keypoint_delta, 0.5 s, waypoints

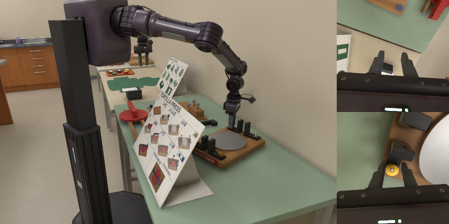R 304 516 1117, -1 100 0, -46 0 -89, 35. L -168 297 1622, -1 100 0, -83 -1 -56, 35. Base. Camera 1396, -1 37 93, 100 2 0

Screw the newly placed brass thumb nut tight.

R500500500442499496558500505 L500500500 B500500500
